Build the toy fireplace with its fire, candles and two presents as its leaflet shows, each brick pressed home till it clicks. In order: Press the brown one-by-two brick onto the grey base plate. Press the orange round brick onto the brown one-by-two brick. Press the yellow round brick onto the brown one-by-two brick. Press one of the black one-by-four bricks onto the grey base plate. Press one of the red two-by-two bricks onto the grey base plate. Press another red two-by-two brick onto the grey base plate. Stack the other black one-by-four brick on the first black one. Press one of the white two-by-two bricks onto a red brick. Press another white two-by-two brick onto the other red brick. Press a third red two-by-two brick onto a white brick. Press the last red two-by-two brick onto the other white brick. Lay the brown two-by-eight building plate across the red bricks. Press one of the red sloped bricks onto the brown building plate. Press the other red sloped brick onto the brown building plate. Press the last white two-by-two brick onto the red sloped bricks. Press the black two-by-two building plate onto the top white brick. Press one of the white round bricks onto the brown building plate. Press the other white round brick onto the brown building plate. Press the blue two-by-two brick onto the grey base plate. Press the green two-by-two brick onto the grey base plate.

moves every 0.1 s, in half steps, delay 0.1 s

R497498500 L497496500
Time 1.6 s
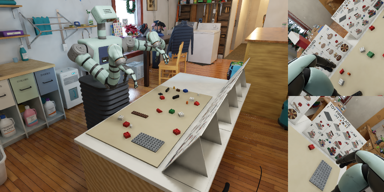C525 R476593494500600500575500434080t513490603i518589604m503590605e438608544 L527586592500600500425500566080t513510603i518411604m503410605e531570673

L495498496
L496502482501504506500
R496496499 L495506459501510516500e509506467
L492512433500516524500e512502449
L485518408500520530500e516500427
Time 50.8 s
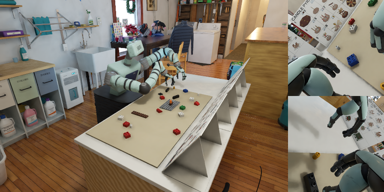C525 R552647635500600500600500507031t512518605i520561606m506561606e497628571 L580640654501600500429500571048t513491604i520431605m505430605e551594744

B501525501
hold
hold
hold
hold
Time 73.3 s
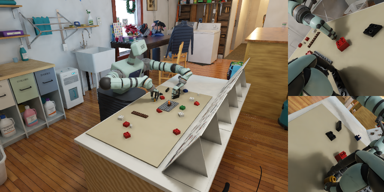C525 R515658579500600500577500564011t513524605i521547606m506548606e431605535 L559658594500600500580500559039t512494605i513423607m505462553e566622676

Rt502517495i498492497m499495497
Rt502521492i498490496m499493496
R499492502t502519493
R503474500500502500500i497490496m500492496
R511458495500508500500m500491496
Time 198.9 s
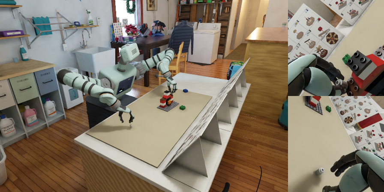C525 R468647484500600500600500507030t513518604i520561605m505561605e380583505 L547638571502600501424501564007t512472604i520452605m505452605e549582657

hold
hold
L501496506
hold
L499498504
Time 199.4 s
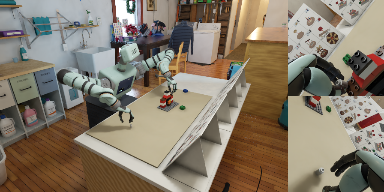C525 R468647484500600500600500507030t513518604i520561605m505561605e380583505 L547638571502600501424501565007t512472604i520452605m505452605e549582658

hold
hold
R512508511 L499500502498500499500
R525522520 L498504503
R526532522 L499508504498500499500t503482493i498509496
R523534519t500502500i500498500m500498500 L501506506
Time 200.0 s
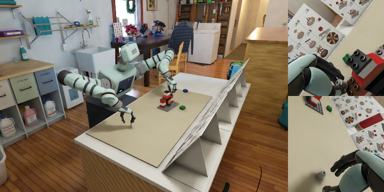C525 R472651486500600500600500507030t513518604i520561605m505561605e383586502 L547639572503600500424502564007t512472604i520452605m505452605e550583658

R512532514t500504500i500496500m500495500 L499502502
R503526507i500496500 L496502499
R500514503t500504500i500495500m500495500 L498502499
Ri500495500m500495500 L502502497
Rt499503500i500495500m500495500 L504502501
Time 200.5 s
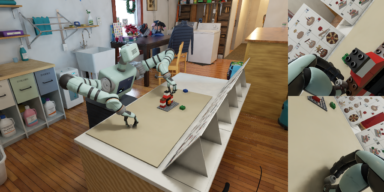C525 R475658488500600500600500507020t513523604i520555605m505555605e385589499 L547640571503600499424503564007t513472604i520452605m505452605e550584657

Rt499503500i500495500m500495500 L504500505t502483494i499508497m500508496
Rt500503500i500495500m500495500 L499500504t502481494i499509497m499509496
Rt500503500i500495500m500495500 L496502505i498509497
Rt500499500i500498500m500495500 L495506504
Ri500500499m500495500 L498510503m500510495
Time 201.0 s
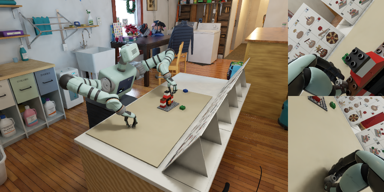C525 R475658488500600500600500507011t512525604i520549606m505548605e385589499 L547640571503600499424503564007t513471604i520452605m504452606e550584658

Rt501507499i499496499m500498499
Rt501515496i499493498m500497497 L498506503
Rt501513497i499495499m500498498
Ri499494498m499496498
Rt502512496i498493497m499495497 Lt501483494i498511496
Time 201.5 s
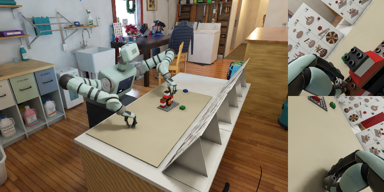C525 R475658488500600500600500507009t512527604i520548606m506547605e385589499 L547641571503600499424503564007t513471605i520451606m505452606e550584658

hold
Rt502514495i498491497m500494497
R499496504t502514496i499491497
hold
Rt502515496
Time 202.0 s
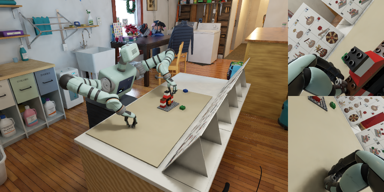C525 R475658488500600500600500507008t512527604i520548605m505547605e385589499 L547641571503600499423503564007t513471605i520451605m505452605e550584658

Rt502515495i498491497m499493497
hold
R500484503t502516494i497490496 L498504503t500491497i499505498m500505498
R505462506 L498500503t500501500i500501500m500501500
R525456520500504500500 L498498503i500499500m500499500
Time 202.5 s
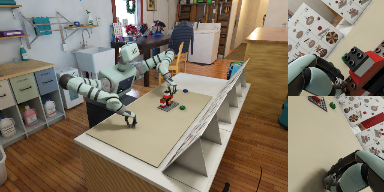C525 R475656489500600500600500507007t512527604i520548606m505546605e384588499 L547641571503600499424503564008t513472605i520451606m505451606e550584658

R555464543500508500500t502516494i498489495 Lt500501500i500498500m500498500
R575472557500512500500 Lt500501500i500498500m500498500
R579474562500516497500t502517494i497488495m500493497e576640426 L500498503t500502500i500497500m500497500
R577472568501516496500i497489496e603610446 L499484502t500508500i500492500m500492500
R574472578500516497500e616574463 L500460503t500508499i500493499
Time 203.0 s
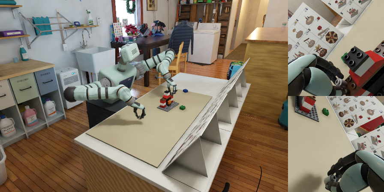C525 R493648501500600501600500497007t512528604i520548605m505546605e400612485 L547640571503600500424502564014t513475605i520447606m505448606e550583658

R567472585500516497500 L512458524500504500500t500504500i500496500
R563474587500514497500 L531478557500510500500m500499500
R561474589500514497500 L544500582499514502500t500499500
R561474589501514498500 L553512590500518503500
R560474588501514498500 L555516592502518501500t500504500i500495500m500495500
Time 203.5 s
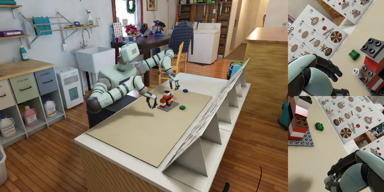C525 R512641524502600500599498483007t512528604i521548606m505546605e434616484 L555636584502600499429502571025t513480605i520442606m505442606e548588679

R557474586501514498500 L553518590502518501500t500510500i500490499m500490499
R553476583500514497500 L553518590502518501500i499490499m500490499
R550478581501514496500t503517494i497488495 L553518590502518501500
R539490563502510497500e570492543 L551518589500518500500
R520510534 L551516589500518500500
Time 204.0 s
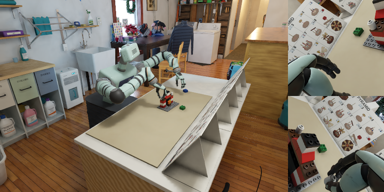C525 R528635547503600500595497470007t512528604i520548606m505546605e461608496 L571641609501600499443501582045t513489604i520431605m505431605e537596703

R505518511 L552516585503518500500
R498510499 L548516580503516500500
L539512568503514500500
L527508552503510500500
L515504531500506500500
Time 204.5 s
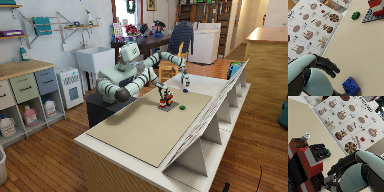C525 R530638550504600500595496470007t512527604i520548606m505546605e463610497 L584646631500600500456500590046t513490604i520431605m505431605e530598711

hold
hold
L497496498
hold
hold
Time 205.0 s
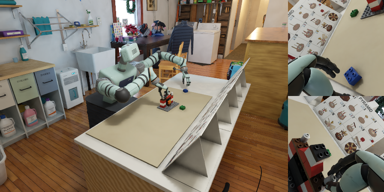C525 R530638550504600500595496470007t512527604i520548606m505546605e463611497 L585647633500600500457500590046t513490604i520431605m505431605e529598711

Ri497487494m500494497
L497496498
hold
L497496498
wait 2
R494502501497500498500 L495510484
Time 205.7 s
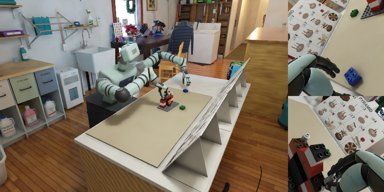C525 R530638550504600500595496470007t512527604i521547605m505546605e463611497 L585647633500600500457500590046t513490604i520431605m505431605e530598711

R492506501495500496500 L493524468
R497506500497500498500 L495532466
R501504498 L494534471t500497500i500503500m500502500
R497502500 L496530482501500498500t500494500i500505500m500504500
R493502500 L497526493m500504500
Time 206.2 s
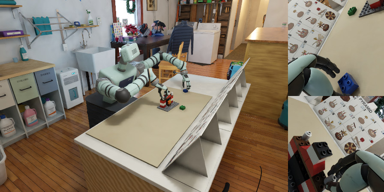C525 R529640550505600498595494470007t512527604i521547605m505546605e463611497 L585655626500600500457500590043t513488604i520432605m505432605e535599707

R494502498 L498514499t500495500i500504500m500505500
R495502494 Lt500496500i500504500m501504500
R497502493t504517494i496486494 Lt500496500i500504500m501504500
R502500497 Lt499496500i500504500m500504500
R500500500 Lt499496500i500503500m500504500
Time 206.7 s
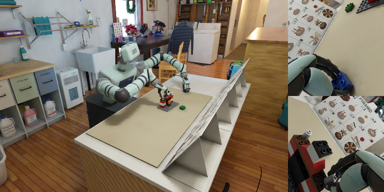C525 R529640549506600498595494470007t512527604i519548605m505546605e462612496 L585658626500600500457500590030t513482605i520439605m506439605e535599706

R496502502i499487495m500495498 Lt499500500i500499500m500499500
R496506502 Lt501493498i500502500m500502499
R496510502 Lt502486496i500505499m500506498
R495508504 Lt502482495i499509498m499509497
Ri496486494
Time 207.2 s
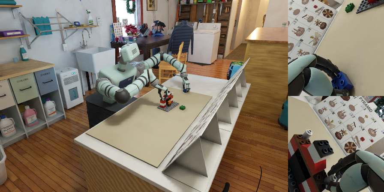C525 R529641549506600498595494470007t512527604i521547605m505546605e462612496 L585658626500600500457500590027t513479604i520439605m506439605e535599706

Li499509498m499509497
hold
R497506500t503513496i499489496m500496498 L497492498t502480494i499511498m500510497
R497502500t501504499i500496499m500498499 L496476495t503471489i499515496m500515495
R497498500t500499500i501500500m500501500 L492460487500504500500t503470488i499516496
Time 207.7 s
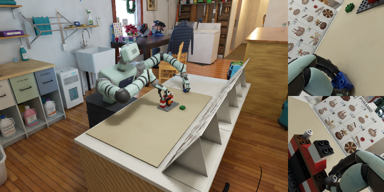C525 R529641549506600498595494470007t512527604i519548606m505546605e463612496 L584657625500600500457500590026t513479604i519440605m505440605e535599706

R497498500t500499500i500501500 L478466459500522500500t503469487i499516495m499516494
Rt500499500i500502500m500502500 L464480430499540502500m499516494e536494457
Rt500498500i499502500m500503500 L458488415499548502500e545492441
R497494500t501495500i500507500m500508500 L457490409500550500500
R497472500t501493500i500508499m500510500 L456494411500552500500
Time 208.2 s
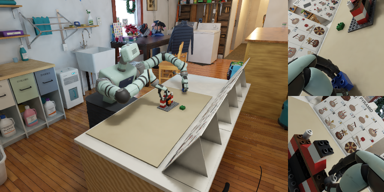C525 R529641549505600498595494470013t512524604i519551606m505549605e463612497 L577652609500600500487500599025t513479604i520441605m505441605e544598695

R501452498500498500500t501496500i501506499 L456494411497552500500
R520454492500484500500t500499500m501504500 L456494411497550500500
R541472488499466502500t500501500m501501500 L456496411499550502500
R552498483499452502500 L455496408499550502500e533512400
R555520483500446503500t500497500i500503500m500503500 L456494411497550500500e525512397
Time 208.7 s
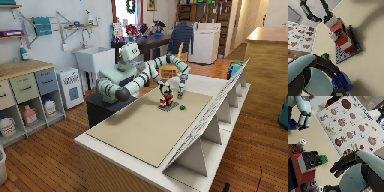C525 R536633548504600498599496488026t513520604i520558605m505558605e464614497 L565651584499600500536501593025t513479604i520441605m505441605e554600671

R555528483502442501500t500491500i500509500m500509500 L458494418497546500500e520522398
R555528483500440500500t500490500i500510500m500510500 L464500430500540500500e513536411
R556530484499442502500 L476512458500524500500e509542440
R555530486499442502500 L489520485498508499500e506540475
R554528487499444502500 L497514498
